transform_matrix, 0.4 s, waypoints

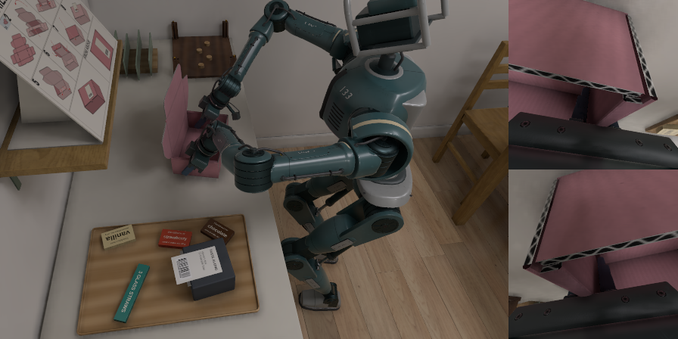R 569 -125 25, 54 1 -84, -2 100 0, 17. L 562 104 25, 53 0 -85, -1 100 0, 16. Base. Camera 308 908 953, 3 -67 -74, -99 -11 6
right matrix: -0.842 -0.018 0.540 0.569 -0.015 1.000 0.010 -0.125 -0.540 0.001 -0.842 0.025; gripper: 0.017
left matrix: -0.847 -0.014 0.531 0.562 -0.015 1.000 0.004 0.104 -0.531 -0.005 -0.847 0.025; gripper: 0.016
base: 0.000 0.000 0.000

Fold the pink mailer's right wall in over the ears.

right matrix: -0.834 -0.018 0.551 0.572 -0.034 0.999 -0.018 -0.128 -0.550 -0.034 -0.834 0.008
left matrix: -0.839 -0.015 0.544 0.563 -0.013 1.000 0.008 0.106 -0.544 0.000 -0.839 0.013
